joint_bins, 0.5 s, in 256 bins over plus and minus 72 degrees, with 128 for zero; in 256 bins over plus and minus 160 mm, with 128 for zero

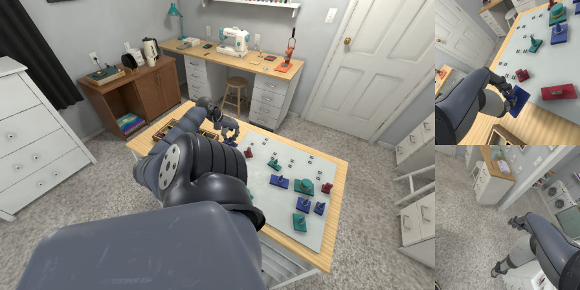R joints 103 39 -74 116 -107 98 -106, 496 -113 1293, 0 0 -100, 100 0 0, 96, tips 15 -12 123, 21 106 124, 4 106 125, -13 107 122, -28 104 102. L joints -36 33 65 97 71 -74 -39, 232 641 973, 1 -1 -100, -99 -12 -1, 9, tips 15 -34 124, 24 -57 125, 7 -59 125, -10 -42 56, -22 -42 51. Torso joints 829. Base. Head 79 46. Camera 65 79 1541, 13 68 -72, 98 -19 0

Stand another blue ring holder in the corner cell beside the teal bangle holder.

128 128 128 128 128 128 128 255 128 128 128 128 128 128 128 128 128 128 128 128 128 128 128 128 136 142 91 128 135 119 0 128 128 128 128 128 128 128 128 128 128 128 128 128 128 128 128 128 128 128 128 128
